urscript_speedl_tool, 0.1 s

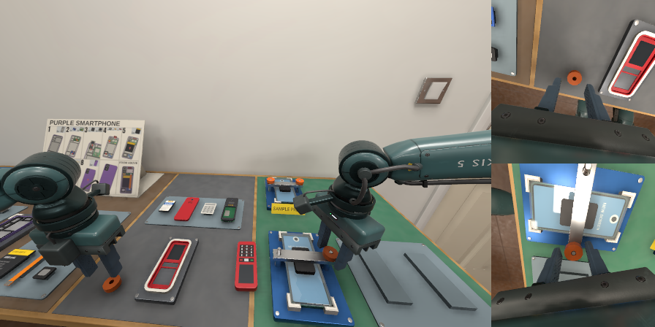R 181 317 233, 0 100 0, -29 0 96, 40. L -283 326 204, 1 100 0, 100 -1 -3, 41. Base. Camera 1208, 0 43 90, 100 0 0

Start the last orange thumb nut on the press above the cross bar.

speedl(in_tool([0.000, 0.000, 0.000, 0.00, 0.03, -2.01]), a=5) # right
rq_move(162) # right
speedl(in_tool([0.000, 0.000, 0.000, 0.00, 0.00, 0.00]), a=5) # left
rq_move(160) # left
set_base([0.000, 0.000, 0.00])
